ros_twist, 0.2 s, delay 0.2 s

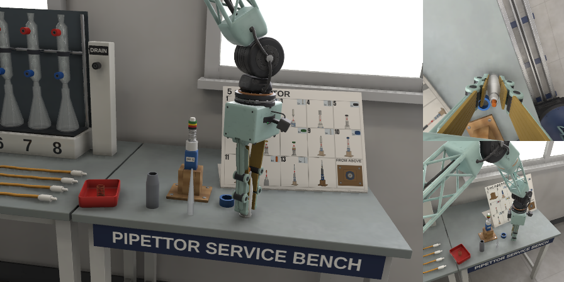R 836 379 38, 0 0 -100, -50 -86 0, 25. Base. Camera 834 -448 430, -10 95 -29, 99 12 5

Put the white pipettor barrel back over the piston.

twist: {linear: {x: -0.069, y: 0.010, z: 0.158}, angular: {x: 0.00, y: 0.00, z: 0.00}}
gripper: {position: 0.021}
cmd_vel: {linear: {x: 0.000, y: 0.000}, angular: {z: 0.00}}
